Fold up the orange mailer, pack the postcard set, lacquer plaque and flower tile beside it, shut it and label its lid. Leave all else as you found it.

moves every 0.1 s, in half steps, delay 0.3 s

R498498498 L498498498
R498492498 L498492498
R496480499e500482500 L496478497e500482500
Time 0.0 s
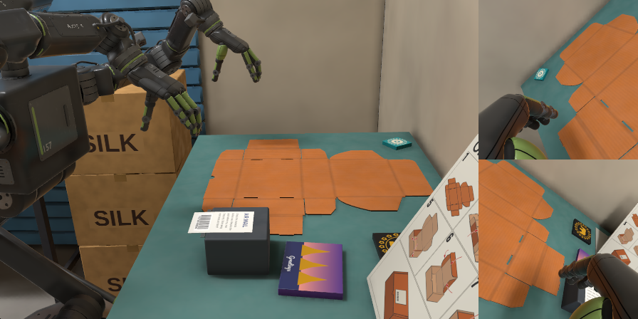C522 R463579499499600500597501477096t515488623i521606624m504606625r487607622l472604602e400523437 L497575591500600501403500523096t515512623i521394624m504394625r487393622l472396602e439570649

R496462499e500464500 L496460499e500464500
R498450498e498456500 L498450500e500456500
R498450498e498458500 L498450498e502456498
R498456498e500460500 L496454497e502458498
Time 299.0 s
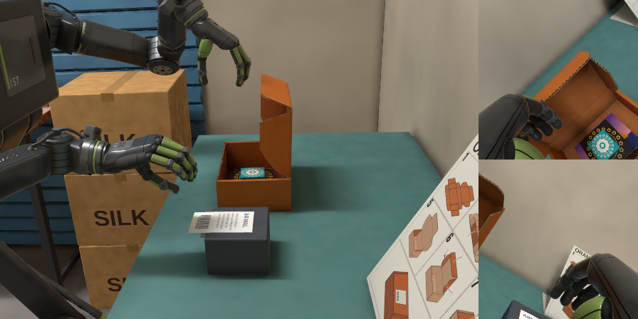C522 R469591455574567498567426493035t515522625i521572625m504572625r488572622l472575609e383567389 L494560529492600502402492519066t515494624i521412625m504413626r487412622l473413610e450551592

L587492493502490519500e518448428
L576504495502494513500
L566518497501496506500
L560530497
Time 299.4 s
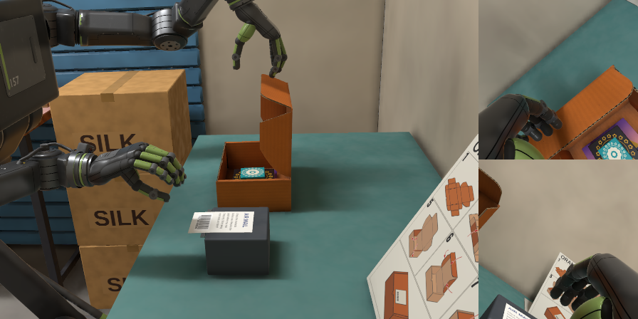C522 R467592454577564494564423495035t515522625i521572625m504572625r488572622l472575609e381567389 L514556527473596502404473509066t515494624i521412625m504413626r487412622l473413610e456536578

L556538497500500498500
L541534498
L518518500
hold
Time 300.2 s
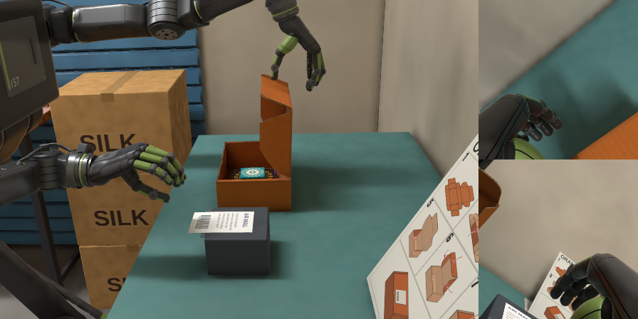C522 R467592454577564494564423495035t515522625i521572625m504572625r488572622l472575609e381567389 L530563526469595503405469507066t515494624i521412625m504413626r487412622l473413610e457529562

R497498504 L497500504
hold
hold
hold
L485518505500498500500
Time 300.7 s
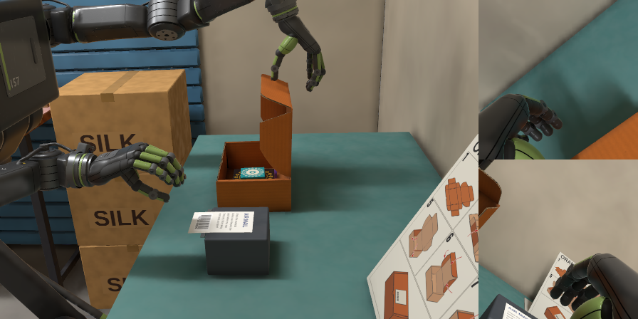C522 R467592454577564494564423495035t515522625i521572625m504572625r488572622l472575609e381568389 L530564526470595503405469507066t515494624i521412625m504413626r487412622l473413610e457529562

L470534508500496500500
L455532512
L441524509
L427530508
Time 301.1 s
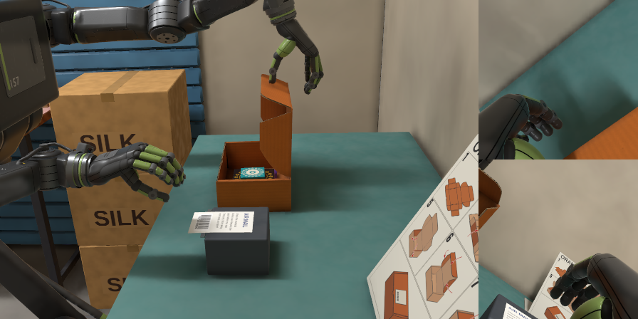C522 R467592454577564494564423495035t515522625i521572625m504572625r488572622l472575609e381568389 L527568527470595502405470506067t515494624i521412625m504413626r487412622l473413610e457535567

L419538507e482554560
L417544506498500498500
L419550507498500489500
L427554506499498471500i500501500
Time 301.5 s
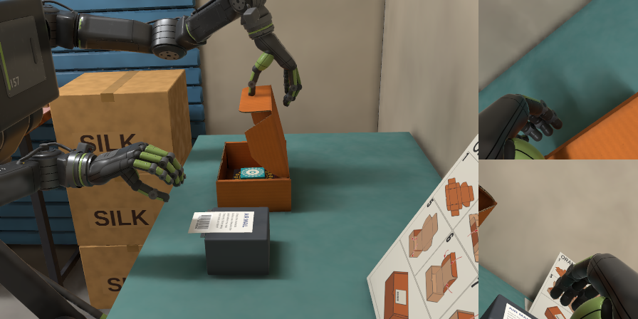C522 R467592454577564494564423495035t515522625i521572625m504572625r488572622l472575609e381568389 L513574528470595502405470505067t515494624i521412625m504413626r487412622l473413610e454547580

L438548506498498457500
L461528503496500469500
L485510501498502489500
Li500502500m500502500
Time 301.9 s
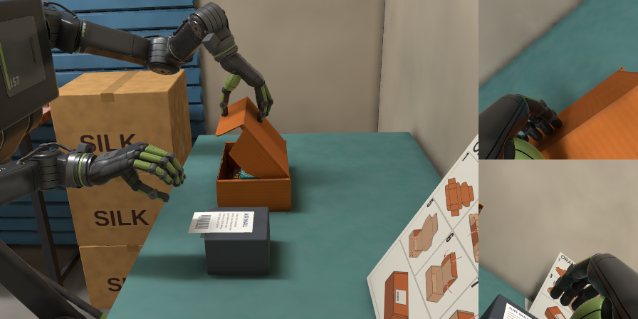C522 R467592454577564494564423495035t515522625i521572625m504572625r488572622l472575609e381567389 L498585529491600501400491505068t515494624i521412625m504411625r487412622l473413610e446560594

hold
hold
L492508500499498485500t500494500i500504500r500506500l499502499
L485516501499496471500t500491500i500505500m500502499l499503499
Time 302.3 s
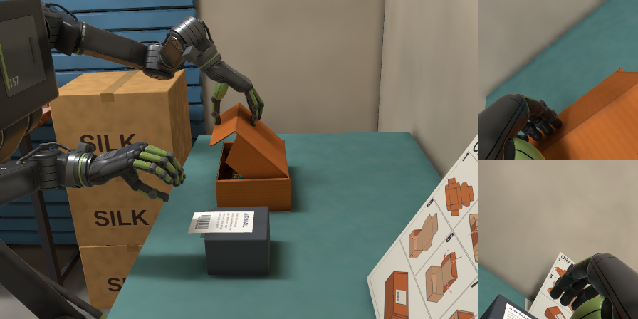C522 R467592454577564494564423495035t515522625i521572625m504572625r488572622l472575609e381568389 L497586529496600500400496505067t515495624i521413625m504412625r487412622l473413610e444562596

L485520501499496463500t501491500r500505500
L487522502497498461500t501492500i500505500m500504500r500503500l500502500
L489524502498500459500i500506500r500501500l500503500
R500498502 L491524502498500459500t501494500i500506500m500504500r500502500e469528522
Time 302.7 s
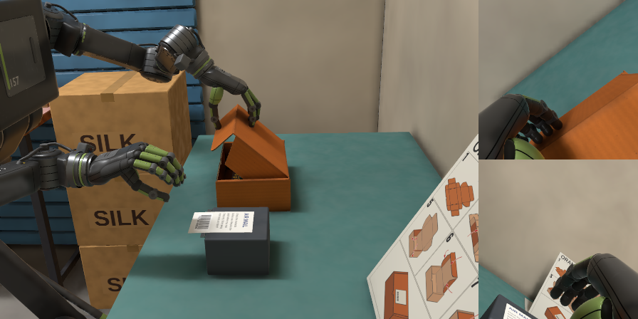C522 R467592454577564494564423495035t515522625i521572625m504572625r488572622l472575609e381568389 L496589529514599500401514503061t515490624i521415625m504414625r487417622l473416609e440566600

L492522500497500461500t501494500i500506500m500503500l500503500e470526519
L492520500499500463500t501494500m500503500l500503500e471526513
L492520500499500471500t501494500i499505500m500503500r500501500l500503500
L491518502498500479500i499505500m500503500l500503500
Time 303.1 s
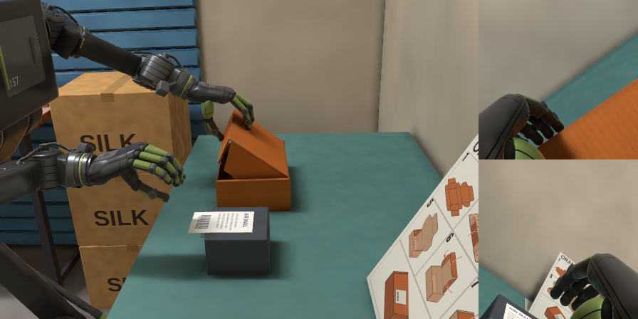C522 R467592454577564494564423495035t515522625i521572625m504572625r488572622l472575609e381568389 L495594529543591499410543503052t515486624i521419625m504418625r487419622l473420609e434572604

L493516503499500484500t501495500i500506500m500503500r500501500
L493516503500500488500t502494499m500503500l500502500
L492518500500500490500i500506499m500503500r500501500l500502500
L492516500500500492500
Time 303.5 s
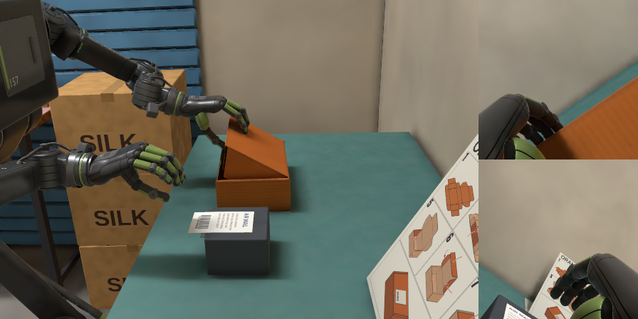C522 R467592454577564494564423495035t515522625i521572625m504572625r488572622l472575609e381568389 L494597529557582498418557503048t515484624i521421626m504420625r487420622l473423609e429577606

L496510501499500494500r500501500
Lt500495500
L498500502r500501500
hold
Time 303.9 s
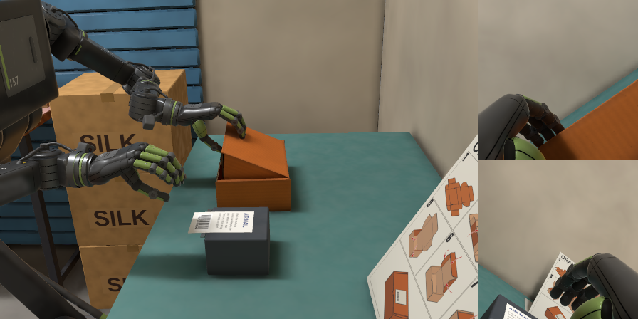C522 R467592454577564494564423495035t515522625i521572625m504572625r488572622l472575609e381568389 L493600529562578498422562503045t516482624i521423625m504422625r488421622l473425609e427579606

L498498502501500504500r500501500
L493494503502500523500
L489492504500500541500t500494499i500506499m500504499r500501500l500502500
L487496502501500545500e529472496
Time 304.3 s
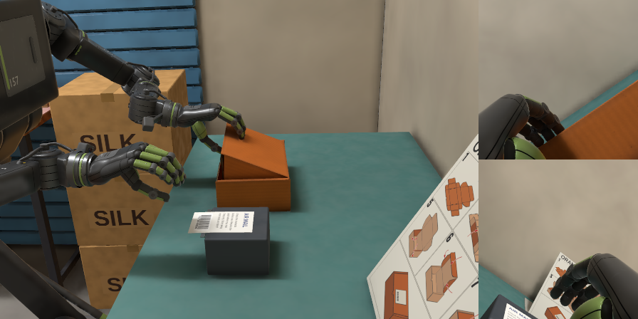C522 R467592454577564494564423495035t515522625i521572625m504572625r488572622l472575609e381568389 L493600529561579498421562503045t516482624i521423625m504422625r488422622l473425609e427579606

L490502500502500543500i500504500m500503500r500501500l500502500
L492506500501502537500t499505501i500498501m500500501l500495500
L492510500502502531500i500497501
L494514501501500525500m500501500
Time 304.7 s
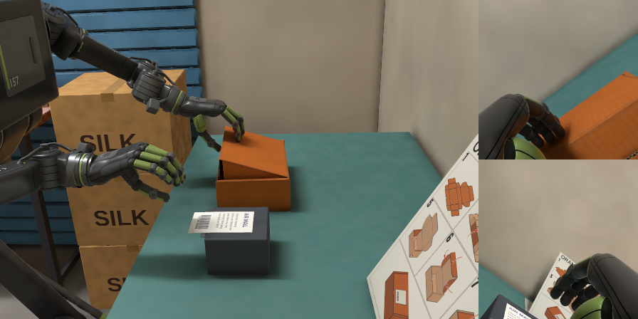C522 R467592454577564494564423495035t515522625i521572625m504572625r488572622l472575609e381568389 L490600529534594499406534503036t516476624i521426625m504424625r488423622l473427609e432574605

L494518501500500518500t500502500
L496520501499500514500m500503499
L498522502500500510500
L498522502501500506500m500503500
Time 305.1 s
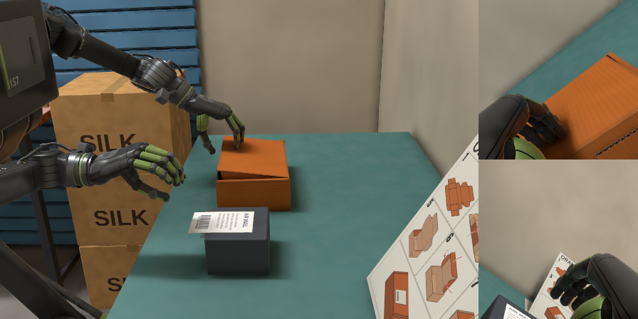C522 R467592454577564494564423495035t515522625i521572625m504572625r488572622l472575609e381568389 L488604529516599500401516504044t515482625i521424626m504422626r488423622l473422609e434573603

L498520502
L498512502i500501500
hold
hold
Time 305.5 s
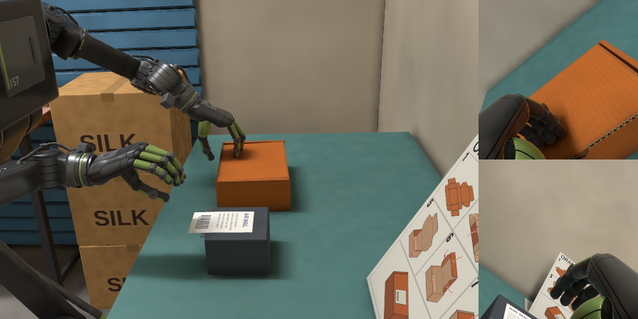C522 R467592454577564494564423495035t515522625i521572625m504572625r488572622l472575609e381568389 L488607529511599500401511504043t515482624i521424625m504425625r488423622l473422609e434574603

L498494502
L498474502
L500444500m501500500
L501428506m500499500e520468502
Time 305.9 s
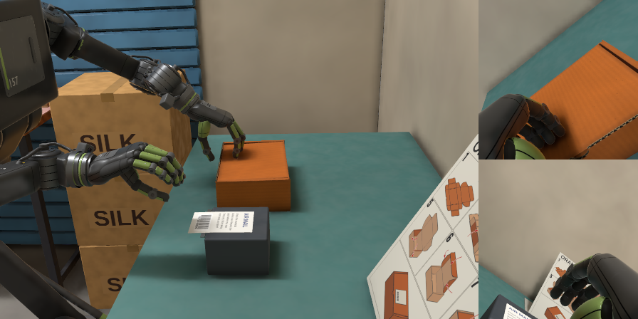C522 R467592454577564494564423495035t515522625i521572625m504572625r488572622l472575609e381568389 L488607529511599500401511504043t515482624i521424626m504424625r488423622l473422609e434574603

L515446538500502502500e504464529
L533474572501504504500e485466556
L540488587501506504500
L542488590499506504500
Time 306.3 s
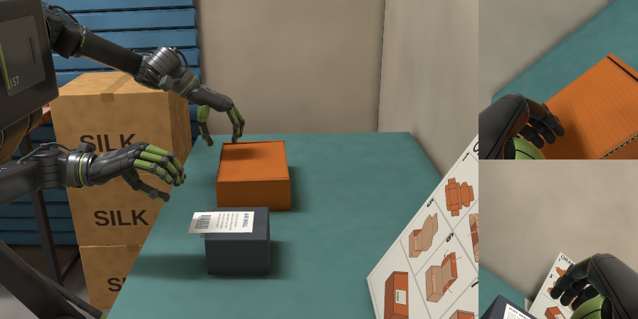C522 R467592454577564494564423495035t515522625i521572625m504572625r488572622l472575609e381567389 L489596532510599500401510505043t515482624i521424626m504424625r488423622l473422609e436568605

L540488587499508504500
R498500500 L540488587499508504500
R504512499 L540488585500506502500
R510524500 L540488585502506502500
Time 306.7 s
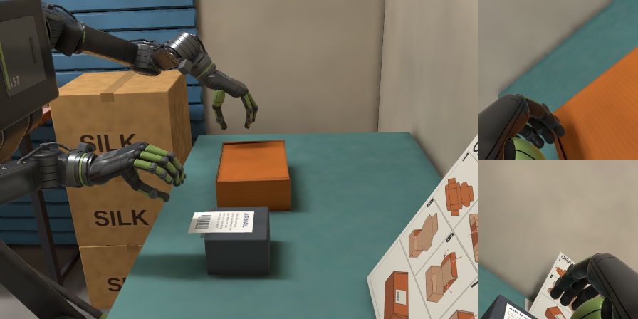C522 R467592454577564494564423495035t515522625i521572625m504572625r488572622l472575609e381568389 L498594551506600500401506510043t515482624i521424626m504424625r488423622l473422609e430561618

R513528498 L540490585501506504500
R511526498 L540488587499506504500
R504516499 L540488585499506504500
R500504500 L537488581502506502500e498478510
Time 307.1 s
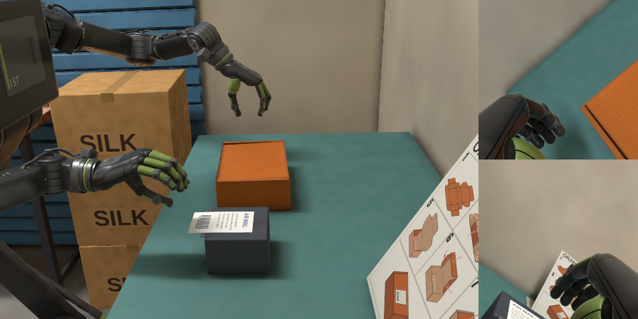C522 R469597454577564494564423495035t515522625i521572625m504572625r488572622l472575609e382570390 L508592573502600500401502515043t515482624i521424626m504424625r488423622l473422609e426556625

L521492549
hold
L498498500
hold
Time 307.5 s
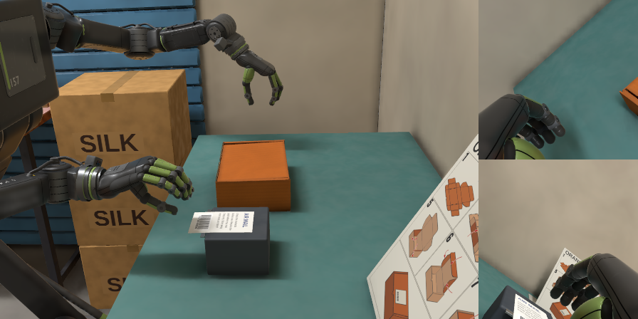C522 R470599454577564494564423495035t515522625i521572625m504572625r488572622l472575609e382570391 L515590586500600500402500519043t515482624i521424626m504424625r488423622l473422609e425552627

hold
hold
L498498498
R498498498 L499496496
hold
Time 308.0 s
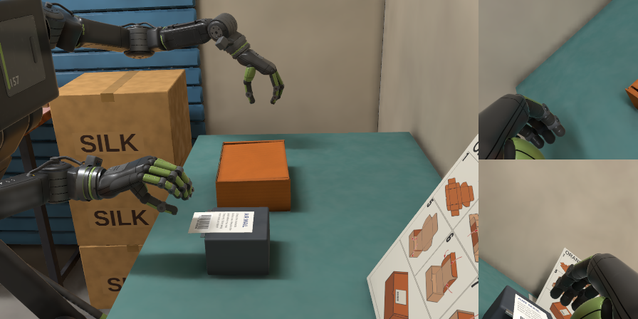C522 R470599454577564494564423495035t515522625i521572625m504572625r488572622l472575609e382570391 L515590587501600500402500519043t515482624i521424626m504424625r488423622l473422609e424552627

hold
hold
R507524497e507504504
R517546495500498500500
R527536495
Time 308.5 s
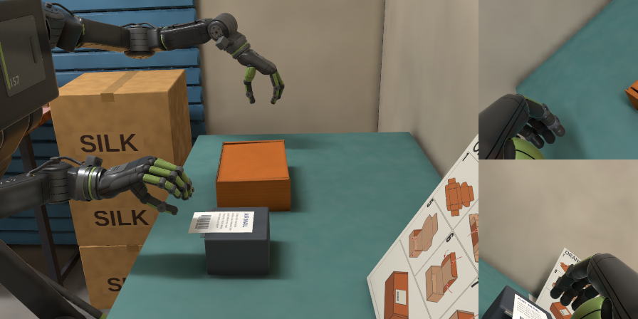C522 R470599454577564494564423495035t515522625i521572625m504572625r488572622l472575609e382570391 L515590586501600500402500518043t515482624i521424626m504424625r488423622l473422609e425552627

R531516496
R531500498
R529492498
R521484498
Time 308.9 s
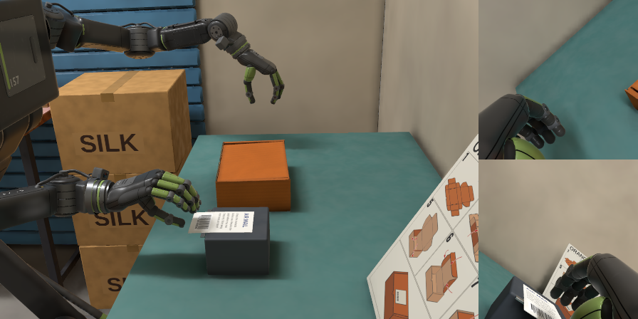C522 R476606453577564495564423496035t515522625i521572625m504572625r488572622l472575609e384573393 L515590586501600500402500518043t515482624i521424626m504424625r488423622l473422609e425552627

R509482498
R500486500
hold
hold
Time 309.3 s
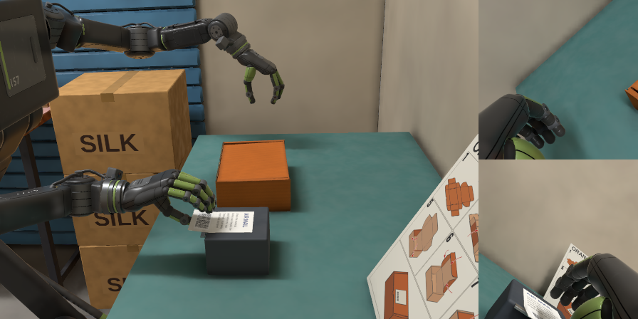C522 R481604453577564495564423496035t515522625i521572625m504572625r488572622l472575609e387572394 L515590586501600500402500519043t515482624i521424626m504424625r488423622l473422609e425552627

hold
Rt500507500i500495500m500495500r500494500l500495500
R498496500
R496496499t500506500i500494500m500495500r500494500l500495500
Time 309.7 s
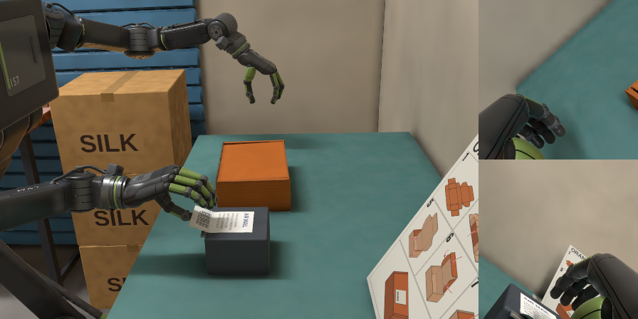C522 R481603453577564495564423496035t515522625i521572625m504572625r488572622l472575609e387572393 L515590586501600500402500519043t515482624i521424626m504424625r488423622l473422609e425552627

Rt500505500i500494500m500495500r500494500l500495500
R496500499t500505500i500494500m500495500r500494500l500495500
R496500499t500505500i500494500m500495500r500494500l500495500
R496500499t500505500i500494500m500495500r500494500l500495500
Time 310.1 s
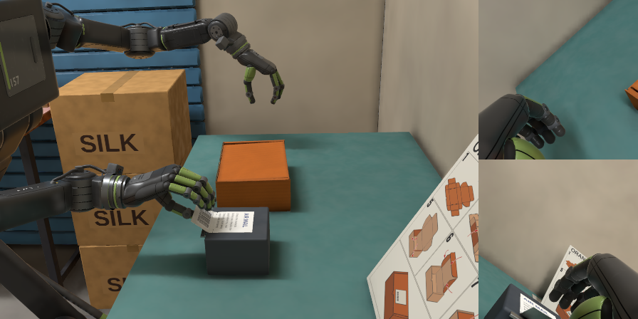C522 R480603453577564495564423496021t515530625i521565626m504565625r488564622l472569609e387572393 L515590586501600500402500518043t515482624i521424626m504424625r488423622l473422609e425552627

R496500499t500506500i500494500m500495500r500494500l500495500
R496500499t500506500i500494500m500495500r500494499l500495500
R496500499t500506500i500494500m500495500r500494499l500495500
R496500499t500505500i500495500m500495500r500496500l500495500
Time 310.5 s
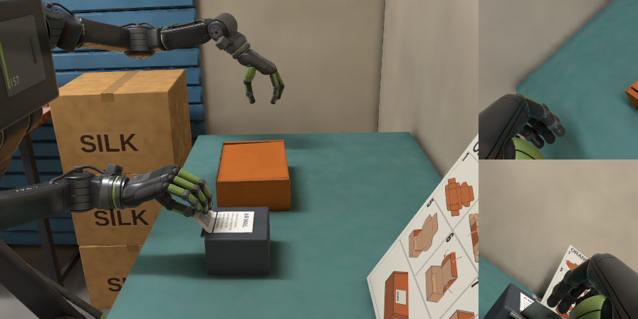C522 R480603453577564495564423496009t515535625i521558626m504560625r488558622l472563609e386572393 L515590586501600500402500518043t515482624i521424626m504424625r488423622l473422609e425552627

R496500499t500502499m500495499r500501500l500494500
R496500499t501513495i499493497m500498498r500498499l500493500
R498496500t502524489i498487494m500497497r501496498
R504476499t504532484i498483492m500494497
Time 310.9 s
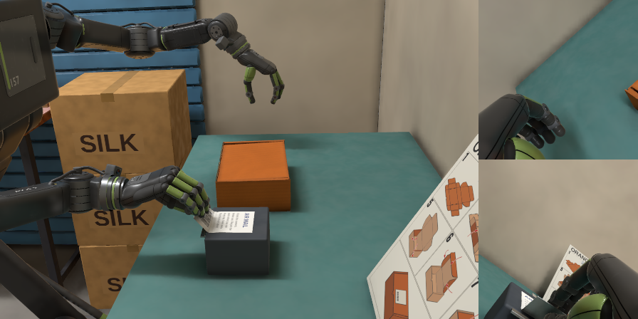C522 R479604453577564495564423496000t515540626i521553626m504553626r487552622l472556609e386572393 L515590586501600500402500519043t515482624i521424626m504424625r488423622l473422609e425552627

R513454498t504530485i499482492m501493497
R523440498i499482491m501493496e522476492
R529434498t503527486
R525432497i500481491
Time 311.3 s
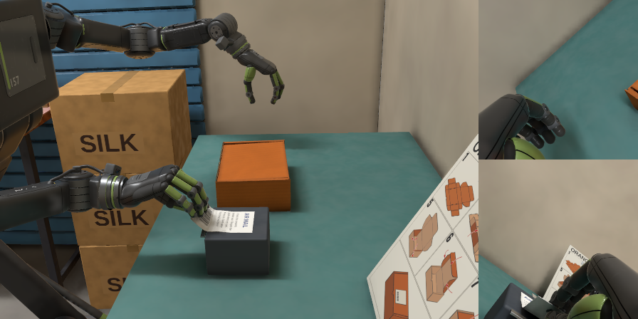C522 R480601453577564495564423496000t515543624i522553626m504553625r488550621l472550609e387571393 L515590586501600500402500519043t515482624i521424626m504424625r488423622l473422609e425552627

R515430497
R506432499
R501440506
R506464544500500498500e540510522
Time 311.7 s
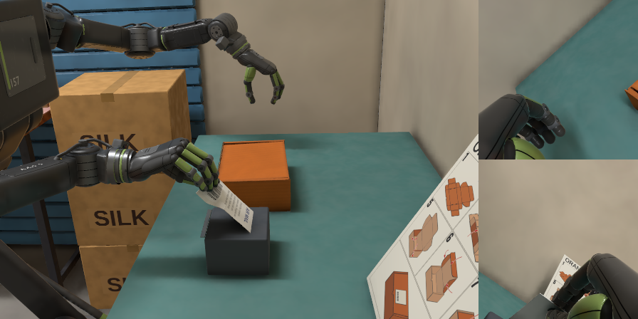C522 R486587452577564495564423496000t515544624i519553626m504554624r488549620l472550609e391565391 L515590586500600500402500519043t515482624i521424626m504424625r488423622l473422609e425552627

R512490586501500494500e567542556
R516504603499500494500e571556575
R516506607499498494500e565554582
R516504605499498494500e561546585
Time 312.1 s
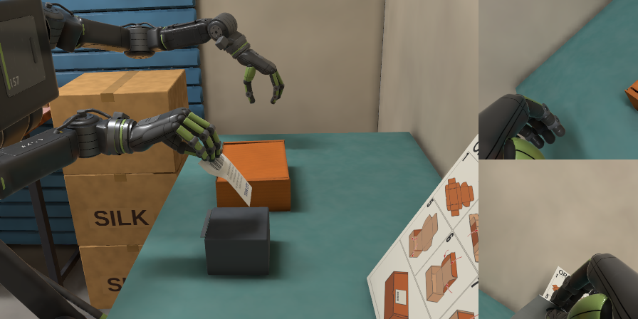C522 R488577459577563495563423496000t515544624i520553626m504554624r488549620l472550609e400568396 L515590586501600500402501518043t515482624i521424626m504424625r488423622l473422609e425552627

R515504603499498494500e556538588
R515502603502498492500e549532591
R515502603502498492500e545526594
R515502603499498494500e538520595
